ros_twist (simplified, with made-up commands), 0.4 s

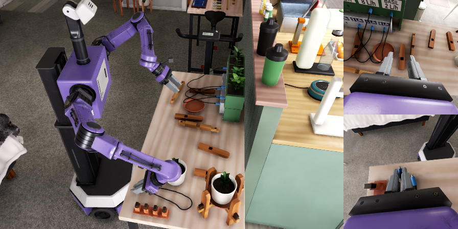R 352 -554 39, -70 7 -71, 9 100 0, 11. L 525 -36 188, 71 -19 -68, -25 -97 0, 42. Base. Camera 519 -1217 1086, -2 73 -68, 100 1 -1

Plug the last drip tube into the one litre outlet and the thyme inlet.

right_twist: {linear: {x: 0.036, y: -0.083, z: 0.151}, angular: {x: -0.02, y: 0.04, z: 0.60}}
right_gripper: {position: 0.000}
left_twist: {linear: {x: 0.000, y: 0.000, z: 0.000}, angular: {x: 0.00, y: 0.00, z: 0.00}}
left_gripper: {position: 0.042}
cmd_vel: {linear: {x: 0.000, y: 0.000}, angular: {z: 0.000}}
